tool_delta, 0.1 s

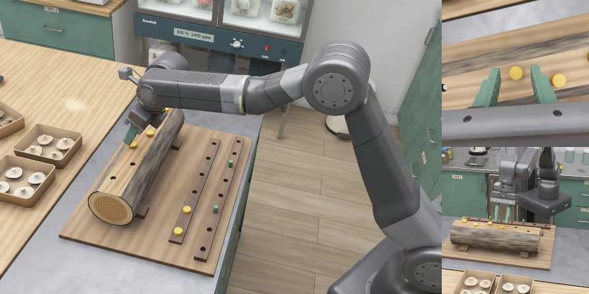R -159 665 828, -39 91 15, 35 0 94, 38. Camera 838, 6 64 77, 100 -9 0

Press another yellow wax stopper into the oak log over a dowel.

R496493459501499499500
